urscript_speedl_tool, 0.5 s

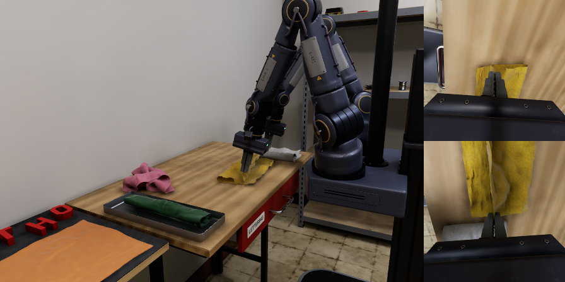R 221 356 1308, -21 97 9, -89 -23 39, 2. L 105 358 1051, -21 97 9, -89 -23 40, 2. Base. Camera 1219, -1 24 97, 100 3 0

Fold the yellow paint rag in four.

speedl(in_tool([-0.006, -0.041, 0.023, -0.04, -0.02, 0.04]), a=5) # right
rq_move(248) # right
speedl(in_tool([-0.004, -0.032, 0.024, 0.00, -0.01, 0.03]), a=5) # left
rq_move(249) # left
set_base([0.000, 0.000, 0.000])
